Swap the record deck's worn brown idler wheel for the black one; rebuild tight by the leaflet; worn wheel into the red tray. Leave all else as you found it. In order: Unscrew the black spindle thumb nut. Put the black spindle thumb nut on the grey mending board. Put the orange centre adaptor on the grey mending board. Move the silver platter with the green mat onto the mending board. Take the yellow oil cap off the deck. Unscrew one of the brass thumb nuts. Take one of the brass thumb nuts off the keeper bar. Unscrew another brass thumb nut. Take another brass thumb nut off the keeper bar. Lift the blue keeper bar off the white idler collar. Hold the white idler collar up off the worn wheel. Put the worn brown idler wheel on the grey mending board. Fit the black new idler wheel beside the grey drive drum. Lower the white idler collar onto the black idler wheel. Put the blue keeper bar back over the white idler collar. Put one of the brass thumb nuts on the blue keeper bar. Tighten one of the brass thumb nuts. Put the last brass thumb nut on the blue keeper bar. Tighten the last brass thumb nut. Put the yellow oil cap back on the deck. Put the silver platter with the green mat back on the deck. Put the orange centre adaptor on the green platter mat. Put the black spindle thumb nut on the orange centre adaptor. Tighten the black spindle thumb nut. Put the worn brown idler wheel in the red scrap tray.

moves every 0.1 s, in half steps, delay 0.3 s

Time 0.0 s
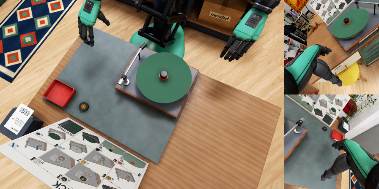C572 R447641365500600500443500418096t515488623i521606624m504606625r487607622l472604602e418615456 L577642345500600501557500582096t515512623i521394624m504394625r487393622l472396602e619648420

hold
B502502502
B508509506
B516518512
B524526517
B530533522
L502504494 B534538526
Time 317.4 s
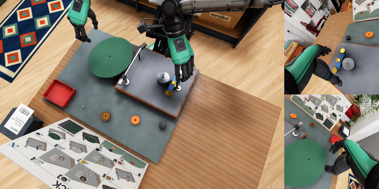C572 R441635360500600500452500412051t515514625i524580626m507579626r490540567l479539559e410607453 L522646325500600500465500594096t515512623i521394624m504394625r487393622l472396603e597580339

Rr497561534l490564532
Rt500493499i499505499m499508499r500546508l492555509
Rr501518498l498529495
Rr501508498l501511494
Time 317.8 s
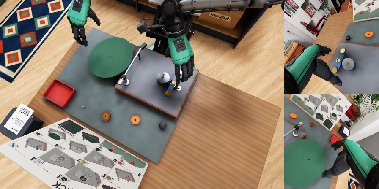C572 R441635360500600500452500412096t515490623i522604624m505604626r486587624l475572610e410607453 L522646325500600500465500594096t515512623i521394624m504394625r487393622l472396602e597580339

hold
R498500494504502498500t500505501i500491501m500495500r500496499l500496502 L494498508500490500500t500496501i500505501m500505500r500505500l500504502
R495506478512506494500t500510501i500485501m500489500r500490500l500493504 L481492525502472500500t500490501i500511501m500510500r500511500l500508504
R493510466520510489500t500515501i500486500m500488500r500489500 L465488541502454500500t500486501i500512501m500512500r500512500l500510505e422474504
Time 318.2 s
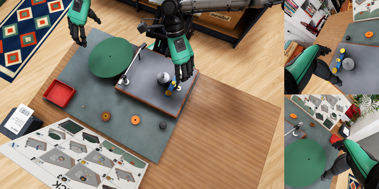C572 R441635360500600500452500412096t515488623i521606624m504606625r488606622l472602603e410607453 L522646325500600500465500594096t515512623i521394624m504394625r487393622l472396602e597580339

R493512460522510487500t500514500i500488500m500488500r500488500l500495502 L456486553502440500500t500487500i500512500m500512500r500512500l500511504e402474509
R493512460522510487500t500513500i500488500m500488500r500489500l500492503 L452484560500432500500t500488500i500512500m500512500r500512500l500512502e398484511
R493512462522510487500t500511500i500494500m500488500r500488500l500492502 L452484564502430500500t500488500i500512500m500512500r500512500l500506501e402496513
R493510462522510485500t500506500i500495500m500495500r500495500l500491501 L452484564502430500500t500494500i500505500m500506500r500505500l500504500e412500517
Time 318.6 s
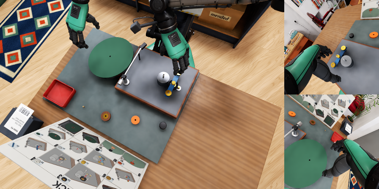C572 R440636356506599510448512415077t515501624i521590625m504595625r488595622l472596607e410606447 L517644330500600500444500583079t515500625i521406625m504405625r487405622l472407608e588577339

R493512462520510485500t500504500m500495500r500495500l500494500 L452484562502430502500t500496500i500505500m500505500r500505500e421502521
R493512462520510485500t500510500i500494500r500496500l500496500 L452488560504430504500t500497500m500501500
R493512462520510485500t499500500i500499500m500499500r500499500 L452490560504432510500t501480497i499511499m500506499
R493510462520510485500t500508499i500495500m500497500r500499500 L452494558505432518500t500499500i500501500m500501500
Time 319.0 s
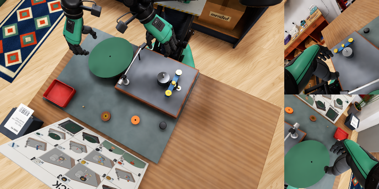C572 R439639347519595526444532423054t515513624i521580625m504583625r488583622l472584609e412605431 L506640345500600499408500540055t515488624i521418625m504417626r487417622l472417610e564575343

R493512462520510485500t500497500i500502500m500499500r500499500 L452498554503434524500i500498500m500501500
R493512462520508485500 L452502552499436530500t499509501
R493512462517510483500 L452506552495438534500
R493512464517510483500 L452510550491440536500e510482506
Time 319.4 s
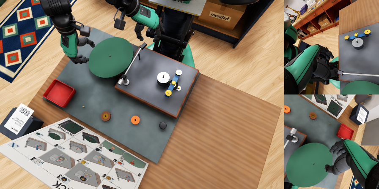C572 R438641340531587538444549434044t515519624i521576625m504579625r488581622l472583609e416606419 L496639357490599498401490493046t515482624i521423625m504420625r487420622l472418610e556577346

R493512466518510485500 L451512548485444540500
R495510472514506488500 L451514546479446541500
R498506486506504494500 L453516545475448541500
L455518543473452537500
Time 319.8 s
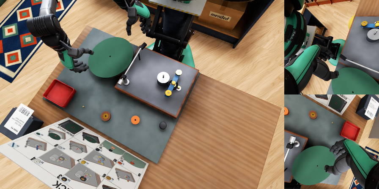C572 R437643333544577547447564445050t515515624i521579625m504579625r488580622l472583609e423606408 L485641366470593481418465455050t515485624i521421625m504420625r487420622l472418610e556574347

L459516539475460529500
L469510529481472521500e475482533
L484504513490486512500
hold
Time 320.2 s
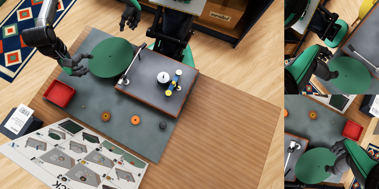C572 R436644331547574548448567448050t515515624i521579625m504579625r488580622l472583609e425606405 L475645374460578453448438441050t515485624i521421625m504420625r487420622l472418610e552566355

L502498498
hold
R502508500498496496500 L498510504498496496500
R506528498494490490500 L490530508494490490500e462522507
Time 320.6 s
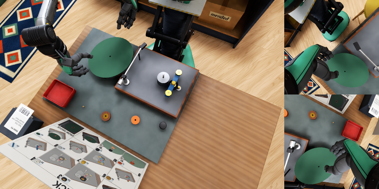C572 R436644331547574548448567448050t515515624i521579625m504579625r488580622l472583609e425606405 L474645375459574447455433441050t515485624i521421625m504420625r487420622l472418610e551566356

R510548494490482486500 L482552515492482486500e440544508
R512560492487478482500 L477564517489478482500e426562512
R514564492487478480500 L479566517489478482500e426572514
R512566494489482484500 L482566515489482484500e438582508
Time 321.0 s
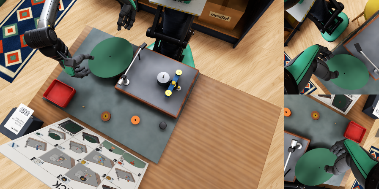C572 R438649330548573548455568442050t515515624i521579625m504579625r488580622l472582609e424609406 L472651377467574442455433440050t515486624i521421625m504420625r487420622l472418610e544570358

R512562498494488488500 L490564510494486488500e456574503
R508558500 L498560504e476564493
R506550500 L502552496e492554486
R506546502 L502546494e497552482
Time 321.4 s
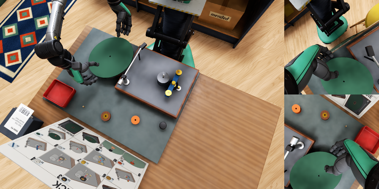C572 R440661329549572550470567432050t515515624i521579625m504579625r488580622l472582609e423615406 L469662379483573434456434439050t515485624i521421625m504420625r487420622l472418610e533582360

R508534508 L498534490e498546486
R511514516498500500500 L491516482e500534490
R513506524 L489506478e504524490
R511498524 L489498478e504518492
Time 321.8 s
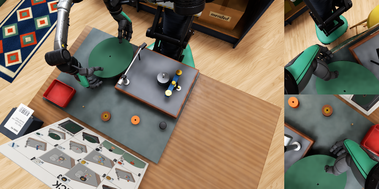C572 R441672329550571550472568432050t515515624i521579625m504579625r488580622l472582609e423621407 L469673378485573433456434439050t515486624i521421625m504420625r487420622l472418610e530596357

R511500520 L491500482e502518494
R508498514 L494500486e500516496
R504496508 L496498492498500500500e502514496
R500490504 L498492496e500512498
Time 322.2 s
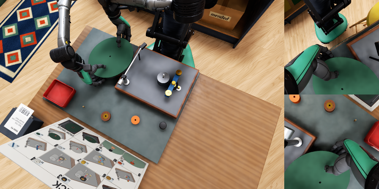C572 R444673334550571549472567431050t515515624i521579625m504579625r488580622l472582609e421621412 L467674374485573433456434439050t515486624i521421625m504420625r487420622l472418610e530601355

R498484502 L498486500e500510498
R498478502502500502500 L498480502502500502500e504508494
R498472502502500506500 L498472504504500506500e510508488
R500462500504500512500i500498500 L500464502504500510500r500503499e521510479
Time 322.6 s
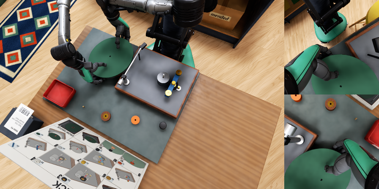C572 R444672335550571549472567431050t515515624i521580625m504579625r488581622l472582609e420621413 L466673373485572433456434439050t515486624i521421625m504420625r487420622l472418610e531603355

R500458500507500516500r500497499 L502460502506500514500e523510477
R502458502509500518500i500497500r500496499 L502460502509500516500i500502500r501504499
R500460502507500516500 L500462502509500516500r501504500
R498460500506498514500r500496499 L500460502506500514500r501505500
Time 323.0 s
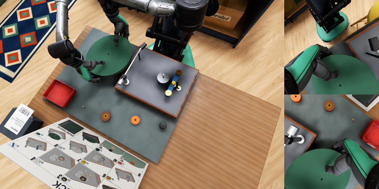C572 R443665335545573552468568434051t515515624i521581625m504580625r487582622l472582609e420617411 L465667373480573435460433437051t515486624i521420625m504420625r487418622l472418610e534606351

R498460502506498512500i500496500 L498460504506500512500i500503500
R500460502504500508500 L500462504504500508500
R500468502 L500468504r500504499
R500480502500500502500
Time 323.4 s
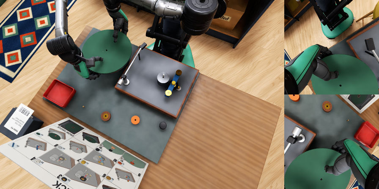C572 R443658336538574556461568437051t515515624i521581625m504580625r487580621l472582609e422613408 L464660373473574439467433434051t515486624i521420625m504420625r488419622l472418610e538604347

Rr500497500 Li500503500r500504499
Ri500496500
R502498500
Rr501497500
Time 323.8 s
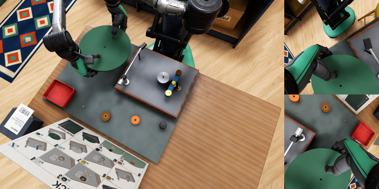C572 R442654336537574556460567438050t515515624i521580626m504580625r487580621l472582609e422611408 L464656374471574439468433433050t515486624i521420626m504420625r488420621l472418610e539602347

L502496502
L502494502502500502500i499503499
R500480502r500498500 L502478502
R502458500i500496499 L502460500r500503500e502476502
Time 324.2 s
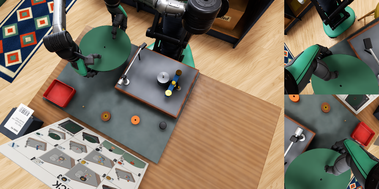C572 R443654336537574556460567438050t515515624i521580626m504580625r488579622l472582609e422611408 L464656374472574439468433433050t515486624i521421626m504420625r488420621l472418610e539602347

R510444496498502502500 L512446496500502500500e512454500
R520444491498504502500 L526444489500504500500i500502500e528442493
R533458483500508502500 L547458474500508500500e549452478
R549478472500512500500 L567478462502512500500i500501500e571472464
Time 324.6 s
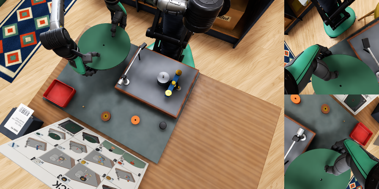C572 R443648335537574556460567438050t515515624i521578625m504580625r488580622l472582609e423609407 L465650373471574440468433433050t515486624i521422625m504420625r487420622l472418610e540598347

R567494462500518500500i500498500 L590494447502516500500
R577496456500520500500 L604496437500520500500
R583496455500520502500i500498500 L612498432500522500500i500501501
R585496457500522502500i500498500 L614498432500522500500
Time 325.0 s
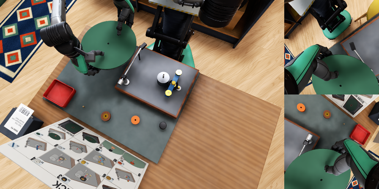C572 R452643330542574553455567442050t515515624i521578625m504580625r488580622l472582609e428607401 L477644366466574442462433436050t515486624i521421625m504420625r487420622l472418610e554591340

R585494457498522500500r500498499 L612498434500520498500
R585496457498522500500 L612498432500520498500
R583496459498522500500 L610500430500522498500
R583498459500522502500 L610500430500522498500i500503499e637518524
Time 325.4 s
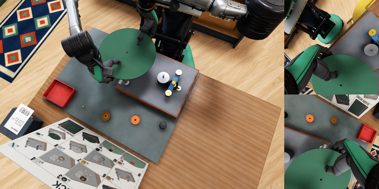C572 R470643320549574546446567450050t515515624i521580625m504580625r488580622l472582609e437606392 L499644352457574448453433443051t515486624i521420626m504420625r487420622l472418610e582594333

R579496461500520502500 L602498437500520498500e625520532
R573496466498518500500i499497500 L592498443500518498500e609518539
R555504476498516500500 L575504456502514498500r500504499
R539500481498512500500 L555502464500510498500
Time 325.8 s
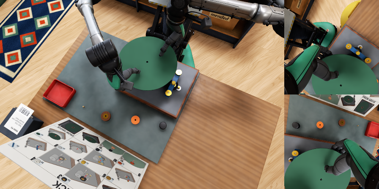C572 R487642311555574538439567458050t515515624i521580625m504580625r488580621l472582609e450604384 L520644338449574455445432451050t515486624i521421625m504420625r487420622l472418610e610598337

R524516489 L533516481500506498500
R512522494500504502500i500496500 L518526489r501503499
R504528500 L508530496
R500526502r499498500 L504526500
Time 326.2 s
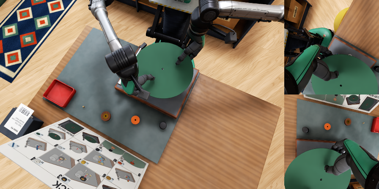C572 R497644306559574533436568463050t515515624i521580626m504580625r488580621l472582609e459604380 L532646330446574460441433455050t515486624i521421625m504420625r487421621l472418610e623602343

R498514502498500500500 L500514504r500502500
L500502504
Rr500498500
Li501502500
